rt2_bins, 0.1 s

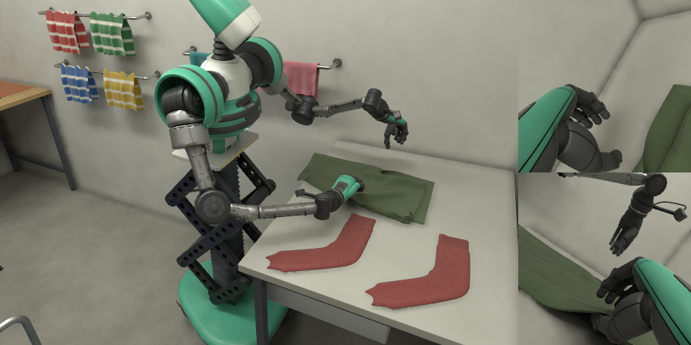R 428 108 232, 13 69 -71, 13 70 70, 19, tips 15 30 124, 21 64 125, 4 63 125, -13 64 122, -27 66 109. L 520 356 327, 4 7 -100, -58 -81 -9, 45, tips 15 -16 125, 21 -77 125, 4 -77 125, -12 -78 122, -27 -80 109. Base. Camera 705 -1031 976, -42 76 -50, 89 46 -4

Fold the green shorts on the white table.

0 127 124 128 126 128 128 206 128 128 128 128 128 128 128 128 128 128 128 128 128 128 128 128 128 128 128 128 128 135 128 128 128 128 128 128 128 128 128 128 128 128 128 128 128 128 128 128
